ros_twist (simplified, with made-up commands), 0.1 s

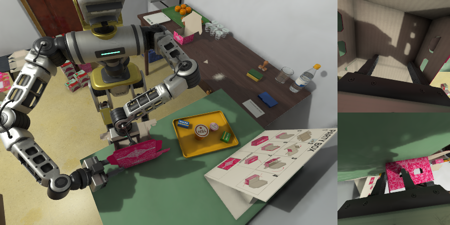R 487 -84 877, -23 83 -50, -96 -27 0, 40. L 390 -25 853, 0 0 -100, 1 -100 0, 80. Base. Camera 735 -5 1570, -51 25 -82, 34 94 7

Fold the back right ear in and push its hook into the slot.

right_twist: {linear: {x: 0.005, y: -0.030, z: 0.000}, angular: {x: 0.06, y: -0.01, z: 0.34}}
right_gripper: {position: 0.040}
left_twist: {linear: {x: 0.000, y: 0.000, z: 0.000}, angular: {x: 0.00, y: 0.00, z: 0.00}}
left_gripper: {position: 0.080}
cmd_vel: {linear: {x: 0.000, y: 0.000}, angular: {z: 0.00}}
